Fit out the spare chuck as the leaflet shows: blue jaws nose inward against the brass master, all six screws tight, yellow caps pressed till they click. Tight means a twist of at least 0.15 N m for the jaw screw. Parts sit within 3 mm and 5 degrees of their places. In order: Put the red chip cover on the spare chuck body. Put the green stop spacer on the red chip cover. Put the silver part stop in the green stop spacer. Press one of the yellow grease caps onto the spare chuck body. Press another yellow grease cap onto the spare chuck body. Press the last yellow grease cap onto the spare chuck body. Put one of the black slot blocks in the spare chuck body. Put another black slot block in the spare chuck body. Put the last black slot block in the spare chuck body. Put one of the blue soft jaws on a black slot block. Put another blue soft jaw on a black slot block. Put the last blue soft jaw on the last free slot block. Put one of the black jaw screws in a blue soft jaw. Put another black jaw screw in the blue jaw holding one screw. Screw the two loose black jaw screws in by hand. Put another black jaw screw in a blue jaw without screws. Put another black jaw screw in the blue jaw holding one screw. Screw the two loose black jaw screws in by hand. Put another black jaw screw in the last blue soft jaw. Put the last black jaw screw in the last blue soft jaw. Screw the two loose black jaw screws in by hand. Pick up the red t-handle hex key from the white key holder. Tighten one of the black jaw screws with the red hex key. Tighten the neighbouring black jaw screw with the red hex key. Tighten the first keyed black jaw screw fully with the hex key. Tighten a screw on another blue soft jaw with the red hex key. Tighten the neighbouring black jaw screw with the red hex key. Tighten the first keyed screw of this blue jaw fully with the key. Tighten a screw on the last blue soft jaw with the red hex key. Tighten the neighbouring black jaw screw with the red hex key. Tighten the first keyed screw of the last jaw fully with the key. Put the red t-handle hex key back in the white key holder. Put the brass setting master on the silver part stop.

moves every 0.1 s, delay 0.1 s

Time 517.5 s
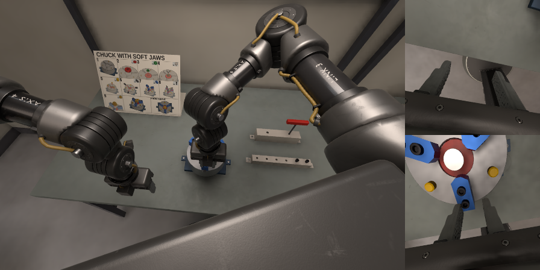C556 R502645317500600500600500491033e544548352 L447638292500600500600500491069e395542306 E483556

R508501524
R507501524
R501500518
R495500510
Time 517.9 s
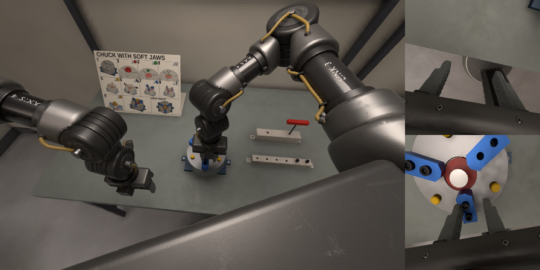C556 R503645325500600500600500491033e549547352 L447638292500600500600500491069e395542306 E483556

R495500504
R497500501
hold
hold
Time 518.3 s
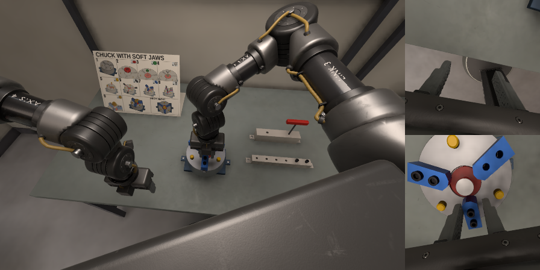C556 R501645326500600500600500491032e547547352 L447638292500600500600500491069e395542305 E483556

R507490500500502500500
R516482501500505500500
R534488502500510500500
R551500502500515500500
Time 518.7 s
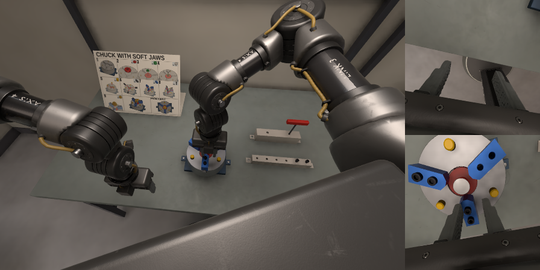C556 R506641326500600500599500485032e555543352 L447638292500600500600500491069e395542305 E483556

R560507502500518501500e563503497
R563508502500519500500
R562508502500519500500
R560507502500519500500
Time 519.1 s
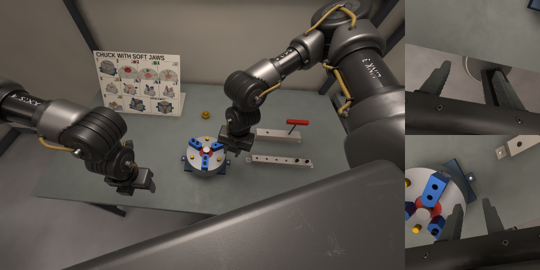C556 R531643327500600500592500460032e582546349 L447638292500600500600500491069e394542305 E483556

R561507502500519500500
R561507501500518500500
R561508501500518500500e566504460
R561508502500519499500e562506455
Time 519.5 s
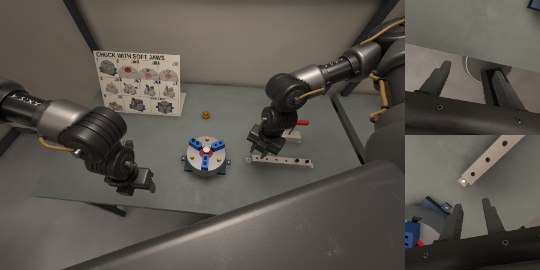C556 R557646328499600500577501436032e614548334 L447638292500600500600500491069e395542305 E483556

R560507503500519499500e560511447
R561507502500519500500
R560507502500518500500
R557508502500517500500
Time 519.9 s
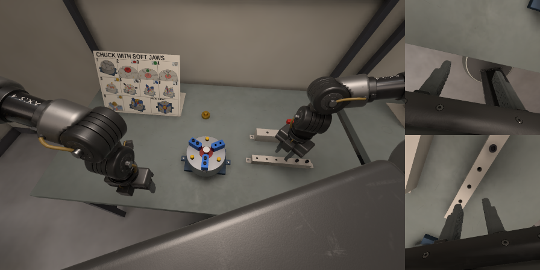C556 R583650329499600500556500417032e637552310 L447638292500600500600500491069e395542305 E483556

R542511501500513499500
R526513501500509499500
R511509501
R503503501
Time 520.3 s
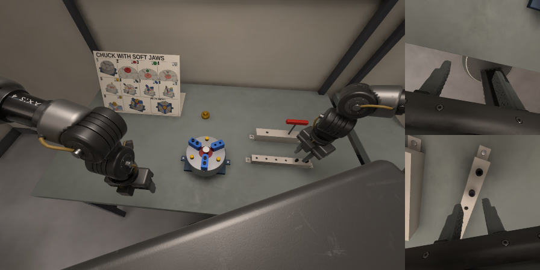C556 R599654329500600500541500409032e642554300 L447638292500600500600500491069e394542306 E483556

hold
hold
hold
hold
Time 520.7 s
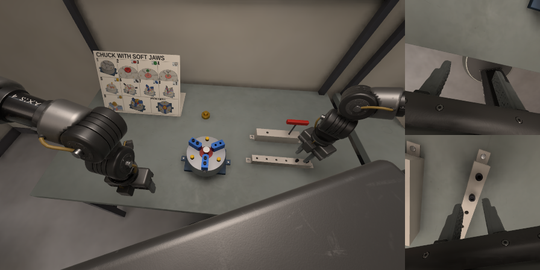C556 R599655329500600500541500409032e642554300 L447638292500600500600500491069e395542306 E483556

hold
R499500500
hold
hold
hold
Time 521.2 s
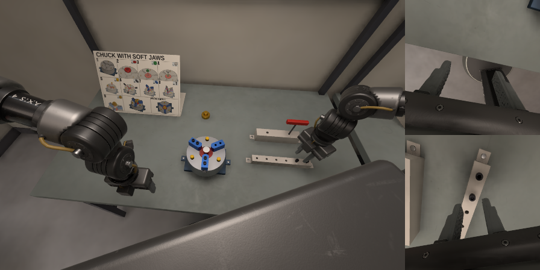C556 R599655329500600500542500409032e642554300 L447638292500600500600500491069e395542305 E483556

R500510500
R500519500
R500522500
R500518500501500500468
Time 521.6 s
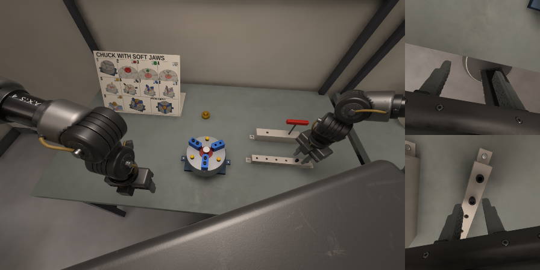C556 R599661330500600500542500409032e640555303 L447638292500600500600500491069e395542305 E483556

R499510500
R500503500
hold
hold
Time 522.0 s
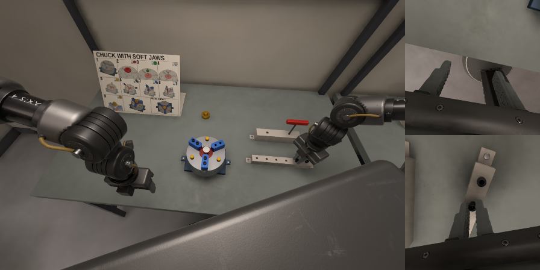C556 R599664330500600501541501409011e640556304 L447638292500600500600500491069e395542306 E483556

hold
R500497500
R500486500
R496473500
R480470501
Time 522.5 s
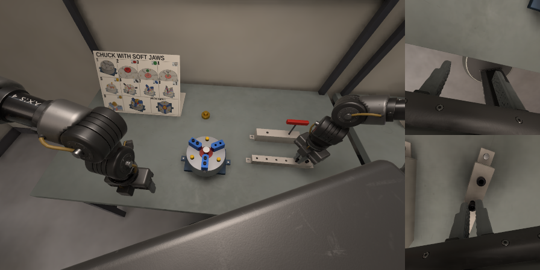C556 R599660330500600501541501409011e641555301 L447638292500600500600500491069e395542305 E483556

R463473503
R449478506
R443482507
R440483507499500500500
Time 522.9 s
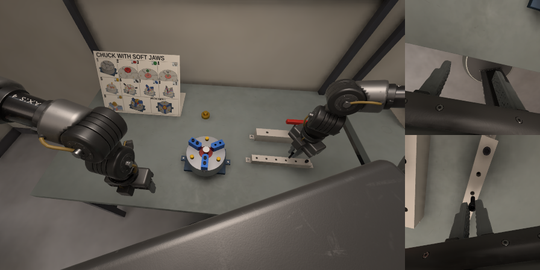C556 R585650331500600501541501409011e636553311 L447638292500600500600500491069e395542306 E483556

R441483505e451491551
R442484505e447488547 Le500499500
R441484505e444488542
R441484506e441483537
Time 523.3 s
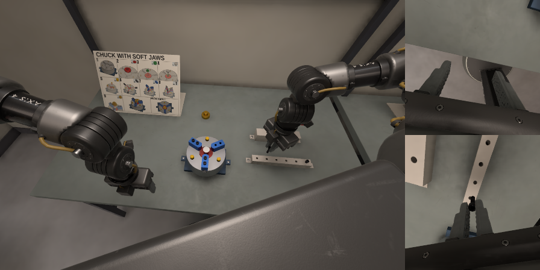C556 R557642334500600501541500409011e609548337 L447638292500600500600500491069e395541305 E483556

R442484506e438477531
R441484506e436479525
R442484505e441483519
R443483505
